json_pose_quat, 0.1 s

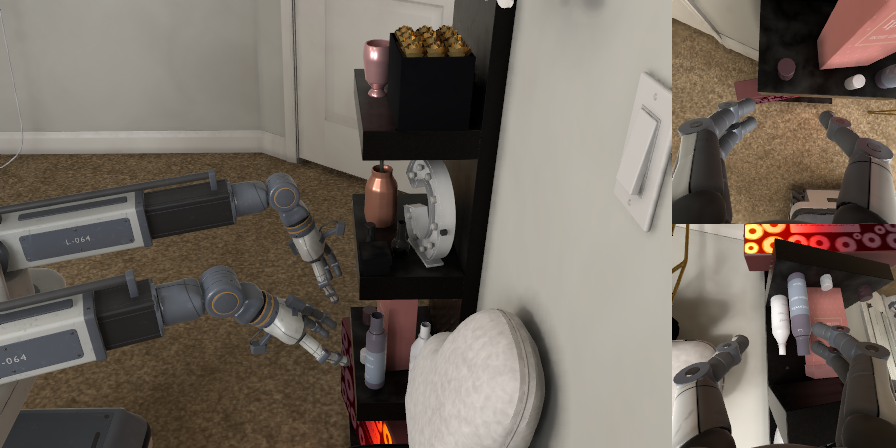R 693 41 161, 73 24 -64, -29 96 3, 70, tips 0 -49 146, 12 39 147, -12 39 147. L 699 302 105, 42 0 -91, 0 -100 0, 71, tips 0 49 146, 12 -39 147, -12 -39 147. Camera 677 -922 967, 2 86 -50, 100 -2 0
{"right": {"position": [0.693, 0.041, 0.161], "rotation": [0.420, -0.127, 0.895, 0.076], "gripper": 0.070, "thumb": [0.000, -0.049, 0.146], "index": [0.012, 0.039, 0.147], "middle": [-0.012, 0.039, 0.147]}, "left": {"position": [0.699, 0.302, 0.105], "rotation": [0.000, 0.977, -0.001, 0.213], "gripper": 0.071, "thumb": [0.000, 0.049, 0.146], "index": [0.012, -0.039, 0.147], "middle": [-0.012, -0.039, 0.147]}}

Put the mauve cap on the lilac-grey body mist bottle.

{"right": {"position": [0.713, 0.075, 0.146], "rotation": [0.507, -0.157, 0.842, 0.094], "gripper": 0.060, "thumb": [0.000, -0.040, 0.146], "index": [0.012, 0.036, 0.147], "middle": [-0.012, 0.036, 0.147]}, "left": {"position": [0.736, 0.301, 0.078], "rotation": [0.001, 0.968, -0.001, 0.251], "gripper": 0.056, "thumb": [0.000, 0.040, 0.146], "index": [0.012, -0.034, 0.147], "middle": [-0.012, -0.034, 0.147]}}
